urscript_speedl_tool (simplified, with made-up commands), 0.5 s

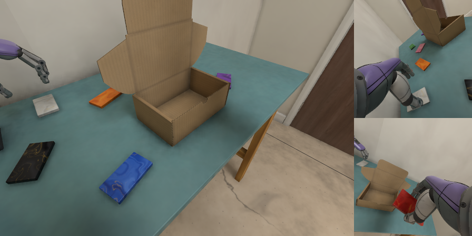R 196 -28 309, -7 99 10, -44 -12 89, 50, tips 15 12 124, 21 76 125, 4 76 125, -12 74 122. L -380 223 371, 1 99 11, -71 9 -70, 67, tips 15 -6 124, 21 -88 126, 4 -88 125, -12 -89 122. Base. Head 0 42. Camera 327, 0 67 74, 100 0 0

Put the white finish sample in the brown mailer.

right: speedl(in_tool([0.000, 0.000, 0.000, 0.00, 0.00, 0.00]), a=5)
right: rq_move(162)
right: set_thumb([0.000, 0.000, 0.000])
right: set_index([0.000, 0.000, 0.000])
right: set_middle([0.000, 0.000, 0.000])
right: set_ring([0.000, 0.000, 0.000])
left: speedl(in_tool([-0.090, -0.015, 0.092, -0.15, 0.13, 0.18]), a=5)
left: rq_move(75)
left: set_thumb([0.000, 0.000, 0.000])
left: set_index([0.000, 0.000, 0.000])
left: set_middle([0.000, 0.000, 0.000])
left: set_ring([0.000, 0.000, 0.000])
set_base([0.000, 0.000, 0.000])
set_head([0.00, 0.00])
